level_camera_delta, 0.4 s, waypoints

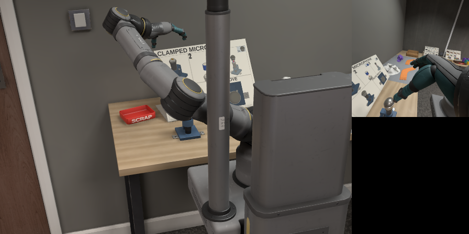R -40 310 1259, 19 70 68, 96 -29 2, 81, tips 13 -10 103, 18 89 104, 3 90 105. Base. Camera 706, -2 42 91, 100 5 0

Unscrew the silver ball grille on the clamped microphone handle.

R528597554446499521500i500500500 B500499500
